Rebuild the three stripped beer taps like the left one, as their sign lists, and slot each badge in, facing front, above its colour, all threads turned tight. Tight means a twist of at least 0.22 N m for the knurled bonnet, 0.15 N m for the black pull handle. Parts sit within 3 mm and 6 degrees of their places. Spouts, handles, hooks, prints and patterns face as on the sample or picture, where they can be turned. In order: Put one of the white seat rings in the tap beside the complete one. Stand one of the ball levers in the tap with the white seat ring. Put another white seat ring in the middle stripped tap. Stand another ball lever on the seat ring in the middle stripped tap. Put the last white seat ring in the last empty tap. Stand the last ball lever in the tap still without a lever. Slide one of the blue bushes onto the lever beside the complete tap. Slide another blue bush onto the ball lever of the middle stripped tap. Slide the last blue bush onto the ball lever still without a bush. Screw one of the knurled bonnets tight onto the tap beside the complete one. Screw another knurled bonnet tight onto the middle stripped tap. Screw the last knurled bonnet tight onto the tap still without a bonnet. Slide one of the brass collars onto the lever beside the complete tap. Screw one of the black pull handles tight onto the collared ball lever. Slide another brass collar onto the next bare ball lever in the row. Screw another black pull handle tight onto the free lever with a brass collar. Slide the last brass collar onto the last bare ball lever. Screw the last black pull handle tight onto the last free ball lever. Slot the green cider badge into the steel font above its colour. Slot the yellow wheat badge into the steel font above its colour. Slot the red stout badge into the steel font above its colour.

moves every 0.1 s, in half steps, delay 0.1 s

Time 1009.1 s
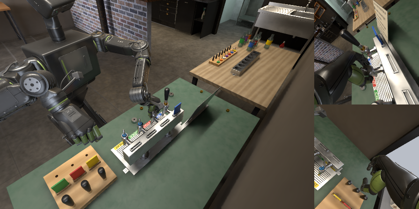C543 R446613326500600500585500448015t517526606i517568608m506543574r490541566l478539559e358592317 L502656398500600500442500419036t515479625i524428626m506427626r490460566l479461560e483588452

L501496504499610498500t501488497i499506498m500508497r500500497l500500498
L501496502499612498500t501481496i499507498m499509497
L501496502499610498500m500508498r500500497l501500497
L502496503499612498500r500500497e523484594
L505494503499612498500t499482496r500500497l501499497
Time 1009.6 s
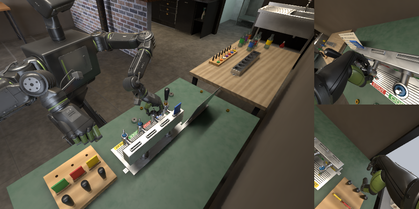C543 R446613326500600500585500448015t517526606i517568608m506543574r490541566l478539559e357592317 L501656398500600500400500496034t516479624i523430625m506429625r490460563l479461557e490584469

L505494503499608498500r500500497e512496590
L505494503499600498500
L505496503499590498500t499487497i499504499m500505498l500500499e502496557
L507496502499576498500t499496500i500501500m500501500r500500501l500500501e499488534
L507494502499564498500t500501500i500499500m500499500
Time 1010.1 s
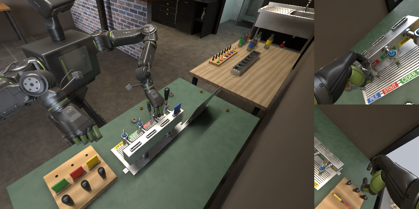C543 R446613326500600500585500448015t517526606i517568608m506543574r490541566l478539559e358592317 L500656398500600501446499584034t517479624i524430625m506430625r490460560l479460554e492581491

L505496503498560501500t499503500i500497500m500496500
L505498503498540501500t498504500i500494500m500493500
L502498503497494500500t498505500i500493500r500500502l500500502
L500498503500458500500t498503500m500496500l500501502e501504494
L497496502500444500500t499501500r500500502l500501503e504524492
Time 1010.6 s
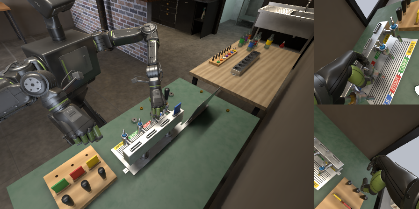C543 R447613326500600500585500448015t517526606i517568608m506543574r490541566l478539559e357592317 L502656398500600500473500596046t517484625i524424625m506423625r491460561l479460556e492581493

L498498501500432500500t499499500r500500502l500500502
L500496500497416500500l500500502
L500496500497404500500r500500502
L498500501500396500500e493502417
L496500501501392502500
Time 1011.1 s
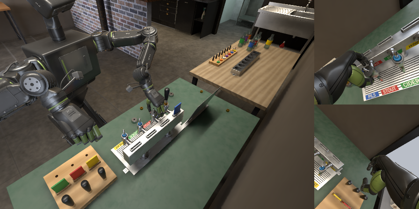C543 R446613326500600500585500448015t517526606i517568608m506543574r490541566l478539559e358592317 L502656398500600500417500556048t515485625i524422625m506422625r491460565l479461559e493585485

L496500501501390502500e481510401
L495500504501388502500t500494500i500505500m500505500
L495500504501388502500e470520407
L497500505501388502500m500505500
L497500505502390503500t500500499i500504500m500505500e464520422
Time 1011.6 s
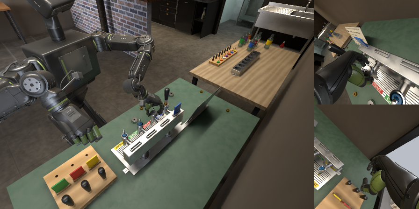C543 R446613326500600500585500448015t517526606i517568608m506543574r490541566l478539559e358592317 L502656398500600499410500457041t515481625i524425625m506425625r491460565l479461559e487588461

L495500504501406502500i500504500m500505500e465506436
L497498502500446500500t500501500i500504500m500501500
Lt500499500i499500500m500502499
L497498502500498500500t501492499i499503499m500505498r499499499l500500499
Lt501485498i499506499m500508498r500500497l501500497
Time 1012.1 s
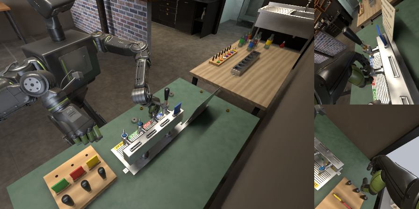C543 R447613326500600500585500448015t517526606i517568608m506543574r490541566l478539559e358592317 L502656398500600500455500411037t515481624i524428625m506428625r491460565l479461559e481591448

Lt501483496i499508498m499509497r500500497
L498498501500514500500i499509498m499510497r500500497l501499497
L501496502499556498500t501484497i499510498r500500497l501500498e513474526
L501496502497594500500m500511497r500500497l500500498
L501496502499608498500t501485497r500500497l500500498
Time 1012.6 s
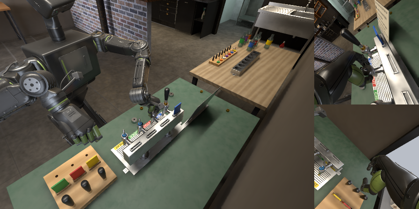C543 R446613326500600500585500448015t517526606i517568608m506543574r490541566l478539559e357592317 L501656398500600500440500420034t515477624i524429625m506429625r490460561l479460555e483589451

L501496502499612498500e527468573
L503496500499610498500t501483496i499508498m500509497r500499498l500499498
L503496500499610498500e523482588
L503494500499610498500
L504494502499608498500t501488498i500504499m500505498e515496590
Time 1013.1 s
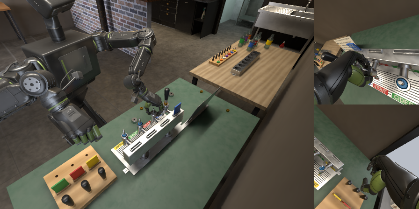C543 R446613326500600500585500448015t517526606i517568608m506543574r490541566l478539559e358592317 L501656398500600500401500512034t514479624i523431625m506430625r491460558l479460552e490581472

L504494502499606498500t500497500i500501500m500501500
L504494502499588498500t500501500i500498500m500498500l500500501e503496559
L504496502499510498500t499503500i500496500m500496500e504518515
L504498502498430501500t499505499i500493500m500492500r500500501
L498500501500394503500t499504499i500494500r500502503l501502503
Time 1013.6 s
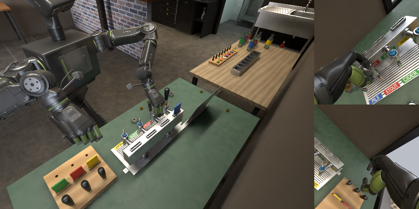C543 R446613326500600500585500448015t517526606i517568608m506543574r490541566l478539559e357592317 L501656398501600500433500574039t515483625i524429625m506429625r491459558l478460553e492582488

L497498500500386503500t500502500i500496500r500501506
L497500502500384500500t500499500l501502503e481510398
L497502505501386502500t500494500i500504500m501505500r499499505l500500504e473502397
L497500505501388502500
L498498504503386500500t500495500i500504500m500505500e468528413
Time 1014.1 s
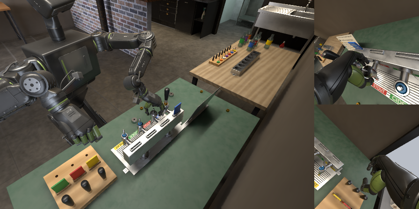C543 R446613326500600500585500448015t517526606i517568608m506543574r490541566l478539559e358592317 L501656398499600499402499482046t515484624i524423625m506423625r490460564l479462557e489585466

L497500505503386500500t500496500i500504500m500505500
L495500504501404502500i500504500m500505500e468520436
L497498502500484500500t501501500i500504500m500500499e487484477
L498496501499566498500t501497500i500501500m500503499
L500498503499604498500t501490498i499504499m500506498r500500498l500499498
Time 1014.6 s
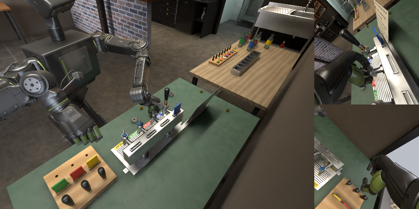C543 R447613326500600500585500448015t517526606i517568608m506543574r490541566l478539559e358592317 L502656398500600500442500419037t515480624i524429625m506428626r490460566l479461559e482588450

L500498503500612500500t501484497i499507499m500509498r500500497l501500497
L501496502500612500500t501483496i499507498m500509497l501500497
L503496500499610498500t501483496i499508498m500510497r500500497l501499498e525480590
L504496502499610498500r500500497l501499498
L502494503499610498500i499506499m500508498l500500498
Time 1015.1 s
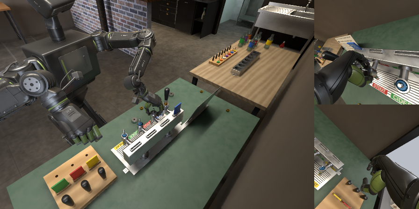C543 R446613326500600500585500448015t517526606i517568608m506543574r490541566l478539559e358592317 L501656398499600501400499507034t516479624i523431625m506430625r490460563l479461556e490582471

L504494502499602498500t500482496r500500497l500500498e510500581
L504496502499596498500
L504496502499582498500t499491499i500503500m500503499r500500499e499488544
L505496503497568500500t499500500i500500499m500499500r500500502l500500501
L505496503498558501500t500502500i500498500m500497500e498492514
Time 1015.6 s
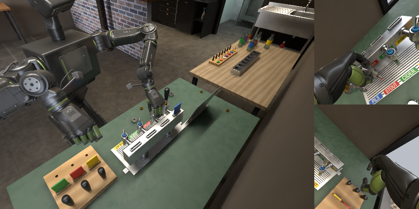C543 R446613326500600500585500448015t517526606i517568608m506543574r490541566l478539559e357592317 L501656398500600501446499584034t517480624i524431625m506430625r490460559l479460553e492580490

L504496502498554501500t499504500i500496500m500496500r500500501
L504496502498522501500t499505500i500493500m500493500r500500502l501500502e503516508
L501498504500476500500t498505500l501501502e504520505
L498498504500450500500t498501500i500496500r500499503l500501504e503518498
L498498501500442500500t499499500r500500502l500501502
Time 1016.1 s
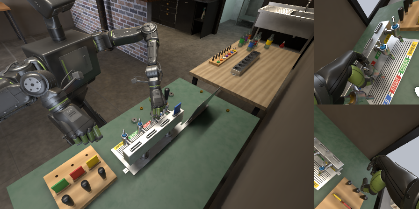C543 R447613326500600500585500448015t517526606i517568608m506543574r490541566l478539559e358592317 L502656398500600501470499595048t516486625i524423625m506423625r490460562l479461556e492582493

L498498501500430500500r500500502l500500502
L497498500500414500500r500500502
L497498500498402501500l500500501
L498498501498394501500e491502413
L498500501500390500500
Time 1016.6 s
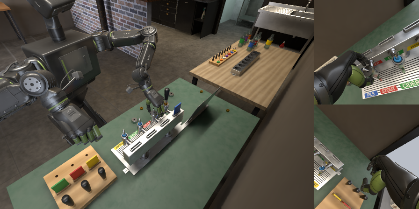C543 R446613326500600500585500448015t517526606i517568608m506543574r490541566l478539559e358592317 L501656398499600500414499552048t515485625i524422625m506422625r490460566l478461559e492584484

L497500502503388500500
L495500504501388502500t500495500i500505500m500505500e473520401
L495500504501388502500
L497500505501388502500t500495500i500505500m500505500
L497502505502390503500t500495500i500504500m500505500e464524424
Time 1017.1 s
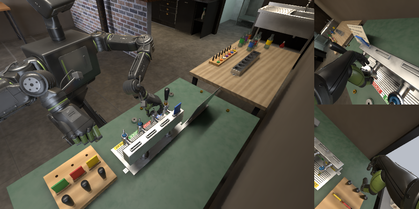C543 R446613326500600500585500448015t517526606i517568608m506543574r490541566l478539559e358592317 L502656398501600499413500451041t515482625i524426625m506425625r490460566l478461559e487588459

L495500504501416502500i500504500m500505500e468508443
L497496502500460500500t500501500i500504500m500500499
Lt501496499i499502500m500503499
Lt501489498i499504499m500506498r500500498l501499498
Lt501486497i499505498m500507498r500500497
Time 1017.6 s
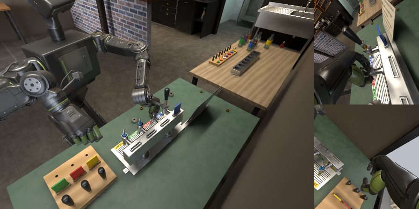C543 R446613326500600500585500448015t517526606i517568608m506543574r490541566l478539559e358592317 L502656398500600500456500410036t515479625i524429626m506428625r490460566l478461559e481591448

L498498501500518500500t501481496i499509498m500509497r500500497l501499497
L500496503499546498500t502476493i499512497m499512496r500500497
L501496502499566498500m499513496r500500497l500500498e516472533
L501496502499574498500t502475493i498514497m500514496r500500497l500500498
L501496502499574498500t502474493r500500497l500500498
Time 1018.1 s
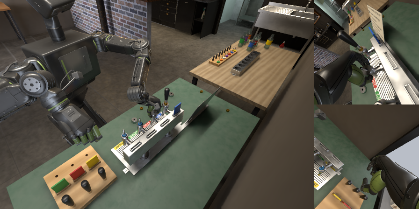C543 R446613326500600500585500448015t517526606i517568608m506543574r490541566l478539559e357592317 L501656398500600500431500427033t516477624i524429625m505429625r490460561l479460555e484588453

L501496502499574498500t502472491i498515496m500515495l500499498
L503496500500574500500t502470490i498515496m500515494r500499497l500499498e517478550
L503494500500572500500t503466488i498516495m500517493l500499498
L503494500499572498500m500516494
L504494502497572500500r499499499l500499499e514486563
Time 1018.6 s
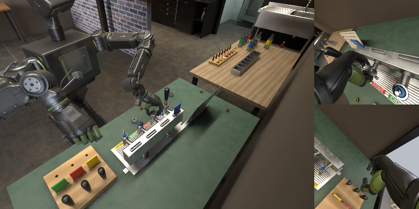C543 R446613326500600500585500448015t517526606i517568608m506543574r490541566l478539559e358592317 L501656398500600501401500489033t515478624i524430625m506430625r490459557l478459552e489583466

L504494502497572500500
L506494501499572498500
L506494501499574498500r500498499
L506494501499574498500e505498555
L504494499499574498500
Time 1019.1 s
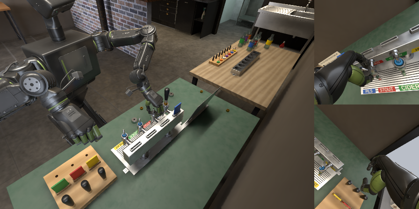C543 R446613326500600500585500448015t517526606i517568608m506543574r490541566l478539559e358592317 L501657398500600501417499556032t517478625i524431625m506431625r490458556l478458551e492582483

L503494500497574500500t498465488m500514495
L503494500498570501500
L502494499498564501500t494466488m500513495e500500513
L502494499497556500500
L500492500497536500500t490466487
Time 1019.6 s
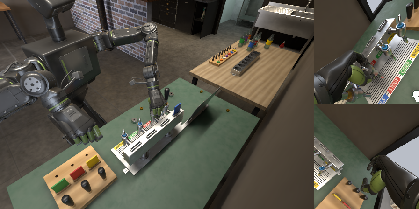C543 R447613326500600500585500448015t517526606i517568608m506543574r490541566l478539559e358592317 L501657399499600501468498595031t523478625i523430625m505433625r490457556l478458551e492581492

L498498501500498500500
Lt487466487i499518495
hold
Lt487466487
hold
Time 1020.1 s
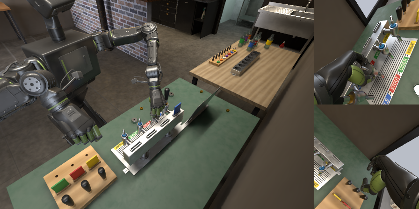C543 R446613326500600500585500448015t517526606i517568608m506543574r490541566l478539559e357592317 L501657399500600501476499597032t522478624i523429625m505433625r490457556l478458551e492581493

Lt492469489i499516496m501511496
Lt495486497i500507499m501505498
Lt500501500i500499500m500499500
Lt500502500i500498500m500498500
L497498502t499504500i500496500m499495500
Lt496508500i500490500m500489500r500501502l500501501
Lt493508499i500494500r500502506l501502505
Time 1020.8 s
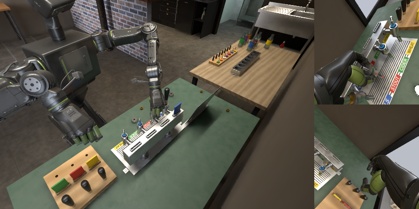C543 R446613326500600500585500448015t517526606i517568608m506543574r490541566l478539559e358592317 L501657398500600501477499597038t523481625i524427625m505430625r490457556l478458551e492581493

Lt494503500m501494500r500501504l500501503
Lr500503504l501501505
Lt498498500m501500500r500502504l501501504
hold
Lr500500502l500500502
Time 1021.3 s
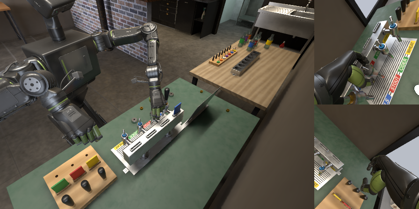C543 R446613326500600500585500448015t517526606i517568608m506543574r490541566l478539559e357592317 L501657399500600501477499597051t516487625i524420625m506421625r490460562l479460557e492582493

L500496503r500500502l500500501
L500480503
L498458501r500499501
L497440502
L497428505t500502500i500498500m500498500
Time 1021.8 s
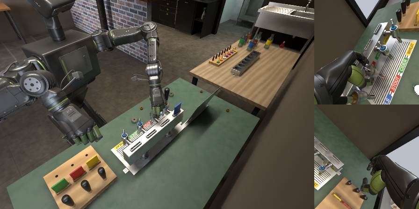C543 R446613326500600500585500448015t517526606i517568608m506543574r490541566l478539559e357592317 L501653398500600501477499597050t515486624i524420625m506421625r490460566l479461559e492580494

L496426524
L493428546500502500500e487472548
L493438572e483478572
L493446592e478490588
L497456604500502500500e472502598
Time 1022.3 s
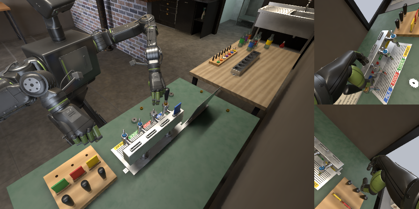C543 R446613326500600500585500448015t517526606i517568608m506543574r490541566l478539559e357592317 L500634407500600501477499597054t515487624i524419625m506419625r490460566l479461559e489573505

L504468606e468512596
L515478607
L525484607501502502500
L530490606
L534498605
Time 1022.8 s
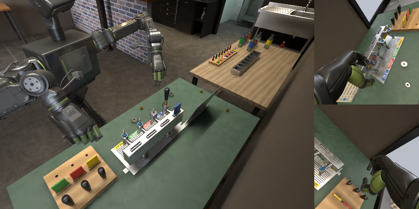C543 R446613326500600500585500448015t517526606i517568608m506543574r490541566l478539559e358592317 L503626435500600500479500598054t515487624i524419625m506419625r490460566l479461559e480578532

L539510602502502499500
L542526596
L545544587500502500500
L545558577
L543570565500502500500e485514514
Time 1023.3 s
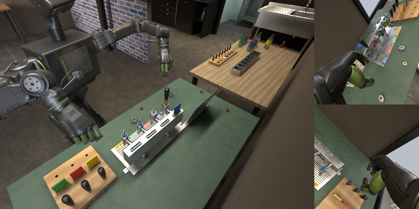C543 R446613326500600500585500448015t517526606i517568608m506543574r490541566l478539559e358592317 L514631462500600500480500598054t515487624i524419625m506419625r490460566l479461559e470589547

L540580555
L539584546502502499500
L536590543
L534588534500502500500
L532584528499502498500
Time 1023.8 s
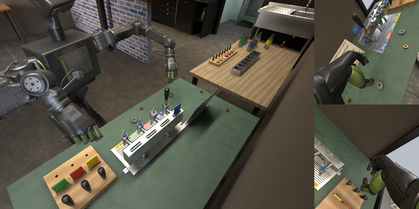C543 R447613326500600500585500448015t517526606i517568608m506543574r490541566l478539559e358592317 L526654477500600500482500598054t515487624i524419625m506419625r490460566l479461559e469593549

L529578523
L523566520
L518552516
L514540515500502500500
L510530510
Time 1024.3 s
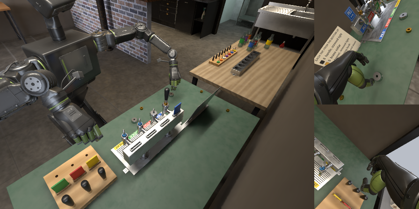C543 R447613326500600500585500448015t517526606i517568608m506543574r490541566l478539559e358592317 L533674484500600500483500598054t515487624i524419625m506419625r490460566l479461559e474597544

L505520506e513502487
L501508502
hold
L497498500
hold
hold
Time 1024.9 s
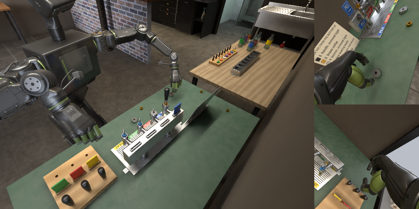C543 R446613326500600500585500448015t517526606i517568608m506543574r490541566l478539559e358592317 L535680485500600500483500599054t515487624i524419625m506419625r490460566l479461559e476598541

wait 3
L499494498
hold
L496496498
hold
hold
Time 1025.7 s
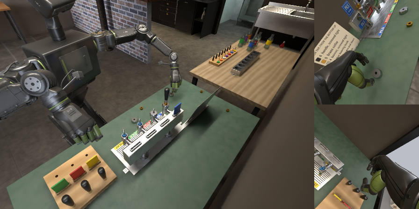C543 R447613326500600500585500448015t517526606i517568608m506543574r490541566l478539559e358592317 L535679485500600500483500599054t515487624i524419625m506419625r490460566l479461559e476598541

hold
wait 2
L496514501
L492532503
L492540503
L492540503
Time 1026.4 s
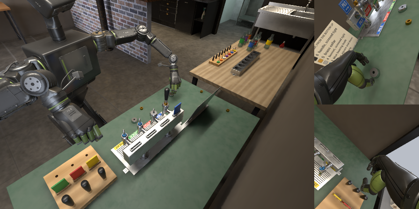C543 R447613326500600500585500448015t517526606i517568608m506543574r490541566l478539559e358592317 L534684486500600500483500599054t515487624i524419625m506419625r490460566l479461559e476600541

L494538502
L496532501t500494500i500505500m500505500
L497522500
L499514498499500498500i500505500m500505500
L497506500t500496500i500505500m500505500
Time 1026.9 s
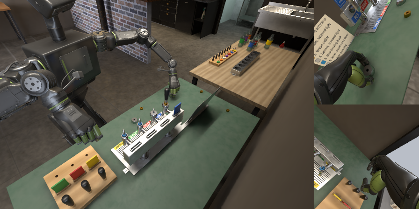C543 R447613326500600500585500448015t517526606i517568608m506543574r490541566l478539559e358592317 L534694486500600500483500599044t516482624i524423625m506424625r490460566l479461559e478604538

Lt499496500i500505500m500505500
Li500505500m500505500
Lt500496500i500505500m500505500
Lt500501500i500502500m500499500
Lt500493499i500502499m500502499
Lt501486497i499504499m500505498r500500497l500500498
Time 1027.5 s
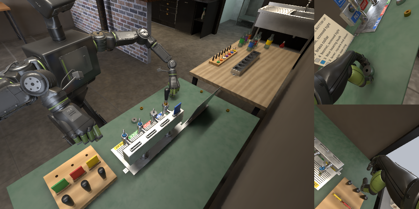C543 R446613326500600500585500448015t517526606i517568608m506543574r490541566l478539559e358592317 L534694486500600500483500599036t515481625i524429626m506429625r490460566l479461559e478604538

Lt502481496i499507499m500508498l501500497
Lt502483496i499508498r500500497
Lt501483496i499510498m500509497r500500497l501499498
L497494500r500500497l500500498
L496478498500498500500i499509498r500500497l500500498
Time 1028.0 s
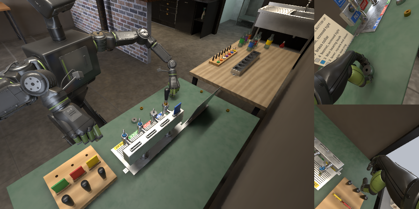C543 R447613326500600500585500448015t517526606i517568608m506543574r490541566l478539559e358592317 L534694486500600500483500599034t515478624i524429625m506429625r490460562l479460556e478604538

L493456491500496500500r500500497l500500498
L480436475500492500500
L468426462502488499500r500499498l500499498
L460426452502478499500
L456430448500468500500
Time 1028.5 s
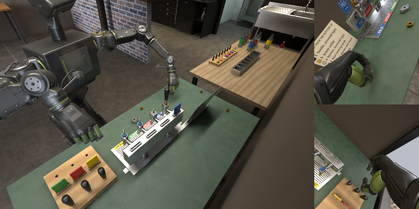C543 R447613327500600500585500448015t517526606i517568608m506543574r490541566l478539559e358592317 L530682481500600500478500597034t515478624i524430625m507429625r490460558l479460553e474599544

L456430443498464501500r499499499l500499499
L454428442501466502500
L452426439501468502500
L448426434500468500500r500499499
L447428430500468500500
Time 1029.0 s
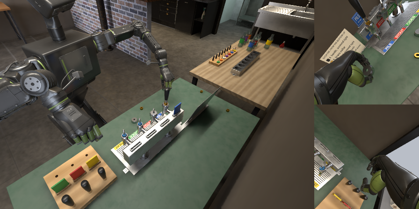C543 R447613326500600500585500448015t517526606i517568608m506543574r490541566l478539559e358592317 L518663465500600500450500587034t515478624i524430625m507429625r490458557l478458551e469593548

L449430428498468501500
L451434424498468501500e541458448
L450436420498468501500
L451442414498466501500
L451450409498466501500
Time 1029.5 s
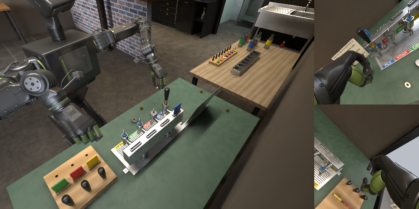C543 R447613326500600500585500448015t517526606i517568608m506543574r490541566l478539559e358592317 L504645445500600500427500569034t515478624i524430625m507429625r490458556l478458551e478584537

L455458403500468500500e547442375
L458466401498470501500e534444364
L461476398498472501500e522458356
L463484397498472501500e511470355
L465492398498470501500e499480356
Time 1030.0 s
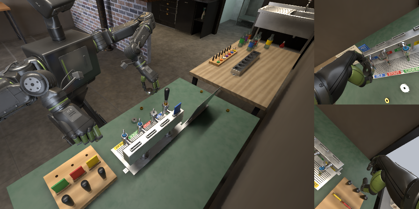C543 R446613326500600500585500448015t517526606i517568608m506543574r490541566l478539559e358592317 L493635418500600500410500544034t515478624i524430625m507429625r490458556l478458551e488570503

L471498401500470500500e488490362
L474502411500472500500e479498376
L477502422498472501500
L482506438498476501500
L486508447500482500500
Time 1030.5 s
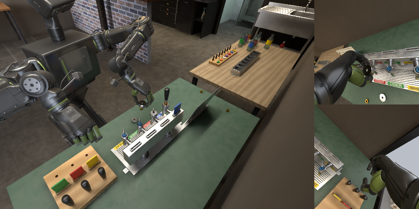C543 R446613326500600500585500448015t517526606i517568608m506543574r490541566l478539559e358592317 L486634392500600500402500517034t515478624i524430625m507429625r490458556l478458551e485568468

L488512456500486500500
L489514463499492498500
L493514478499494498500
L497512492
L499506498
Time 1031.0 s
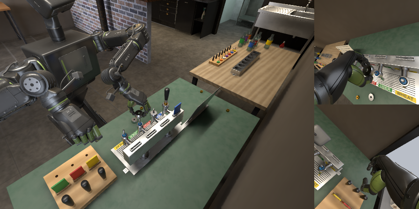C543 R446613326500600500585500448015t517526606i517568608m506543574r490541566l478539559e358592317 L483638380500600501400500505034t515478624i524430625m507429625r490458556l478458551e480572453

L500500503
hold
hold
L500498503500498500500
hold
